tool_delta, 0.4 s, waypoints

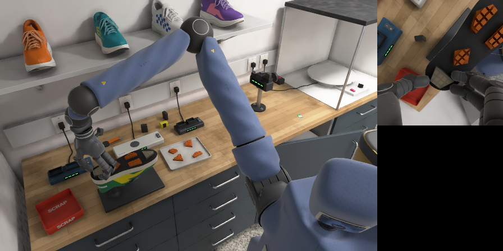R -373 738 719, 0 100 0, 92 0 -39, 42, tips 0 -33 158, 15 31 159, -15 31 160. Base. Camera 1680, -3 59 80, 100 4 0

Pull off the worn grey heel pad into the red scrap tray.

R499500496500500500492t500505500i500495501m500495501 B500500500
